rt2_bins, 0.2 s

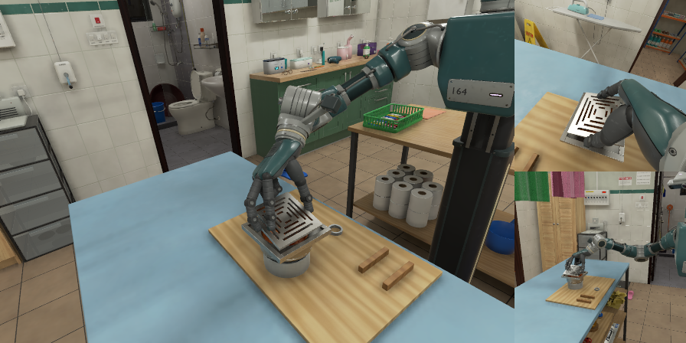R 653 -39 126, 9 45 -89, 100 -4 8, 86, tips 14 -1 125, 23 92 128, 6 109 125, -11 43 56, -22 42 51. Base. Camera 920 301 434, -47 -76 -45, -82 56 -9

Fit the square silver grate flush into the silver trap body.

0 126 128 124 124 129 126 66 128 128 128 128 128 128 128 128 128 128 128 128 128 128 128 128 128 128
